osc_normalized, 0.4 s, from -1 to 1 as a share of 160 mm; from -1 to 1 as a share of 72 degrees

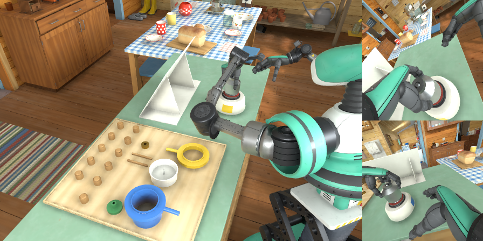R 650 -106 139, -28 71 -65, 92 39 4, 96, tips 15 -12 123, 21 106 124, 4 106 125, -13 107 122, -28 104 102. L 632 80 144, 0 -4 -100, -97 24 -1, 65, tips 15 -8 124, 24 -88 125, 6 -89 125, -10 -43 56, -22 -42 51. Base. Camera -385 715 858, 73 -27 -63, -35 -94 0

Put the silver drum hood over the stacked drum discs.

[0.000, 0.000, 0.000, 0.000, 0.000, 0.000, -1.00, 0.000, 0.000, 0.000, 0.000, 0.000, 0.000, 0.000, 0.000, 0.000, 0.000, 0.000, 0.000, 0.000, 0.000, 0.000, -0.001, 0.000, -0.064, 0.000, 0.000, 0.000, -0.05, 0.000, 0.000, 0.000, 0.000, 0.000, 0.000, 0.000, 0.000, 0.000, 0.000, 0.000, 0.000, 0.000, 0.000, 0.000, 0.000, 0.000, 0.000]
